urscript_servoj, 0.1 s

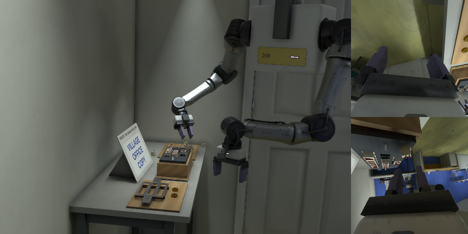R joints -55 30 29 102 96 -65 76, 102 -450 146, 34 60 -73, -87 49 1, 32. L joints 21 -1 -42 80 14 -96 41, 449 -2 138, 0 0 -100, 0 -100 0, 94. Torso joints 596. Base. Camera 1644 666 612, -78 -60 -19, -62 79 3
servoj([-0.9665, 0.5156, 0.5116, 1.7746, 1.6726, -1.1293, 1.3234]) # right
rq_move(168) # right
servoj([0.3752, -0.0119, -0.7299, 1.3882, 0.2403, -1.6781, 0.7231]) # left
rq_move(0) # left
set_torso([0.596])
set_base([0.000, 0.000, 0.0000])

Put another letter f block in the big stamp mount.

servoj([-1.0159, 0.5649, 0.4455, 1.9720, 1.2138, -1.0372, 1.7334]) # right
servoj([0.3751, -0.0115, -0.7300, 1.3890, 0.2400, -1.6783, 0.7232]) # left
set_base([0.000, 0.000, 0.0004])
